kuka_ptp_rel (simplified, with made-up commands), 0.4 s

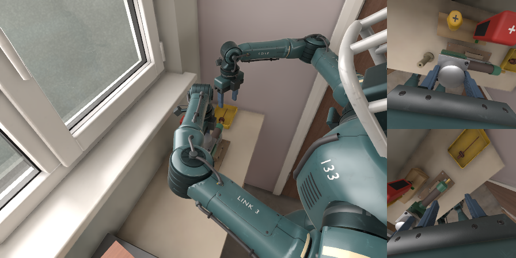R joints 95 58 -89 99 -87 94 -114, 470 -300 251, 1 0 -100, -41 -91 0, 63. L joints 96 -7 -100 63 100 -83 75, 477 -102 208, 0 0 -100, 11 -99 0, 55. Torso joints 383. Base. Camera 203 372 817, 39 -59 -71, -87 -50 -7

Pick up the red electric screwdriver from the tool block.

L: PTP_REL {A1 -1.04, A2 -0.15, A3 -0.45, A4 -0.11, A5 -0.76, A6 0.76, A7 0.09}
L: GRIP(47.4)
